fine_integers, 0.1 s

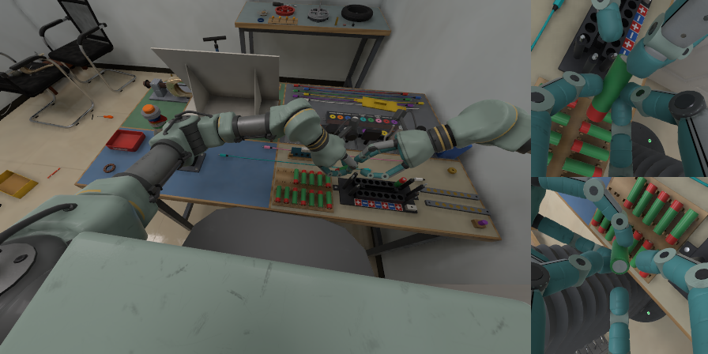R 427 -228 197, -1 71 -71, 1 -71 -71, 33, tips 0 -24 146, 21 12 147, -21 12 147. L 417 -188 169, 1 -71 -71, -49 -62 61, 10, tips 0 9 145, 21 -12 147, -6 -1 145. Base. Camera 93 7 616, 51 8 -86, 14 -99 0
42731,-22768,19728,-23584,-108,57,3254,0,-2414,14627,2100,1216,14683,-2117,1213,14684,41738,-18782,16892,22934,-6034,2597,1030,0,910,14535,2061,-1222,14680,-622,-148,14493,0,0,0

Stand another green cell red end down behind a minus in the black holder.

42689,-21793,18773,-23628,-60,175,2343,0,-2014,14727,1600,916,14683,-1617,913,14684,41754,-18771,16903,22934,-6034,2600,0,0,291,14217,775,-394,14077,282,125,14003,0,1,1
